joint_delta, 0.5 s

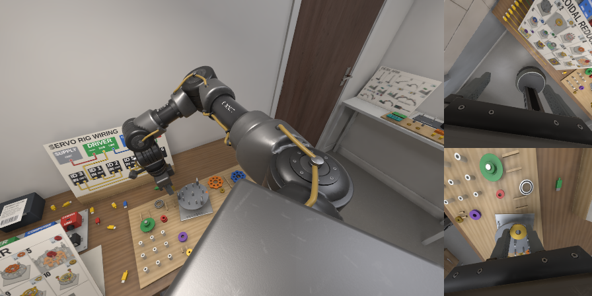R joints 93 38 -117 99 -72 -1 -89, 491 -334 152, -7 -10 -99, 86 -52 -1, 33. L joints 132 40 -122 96 -84 30 139, 521 359 445, 0 0 -100, 0 -100 0, 110. Torso joints 851. Base. Head -60 42. Camera 92 -72 754, 37 -64 -67, -87 -50 0

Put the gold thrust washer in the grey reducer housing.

R462666490617583406437494 L499501499499501499498500 B500500500
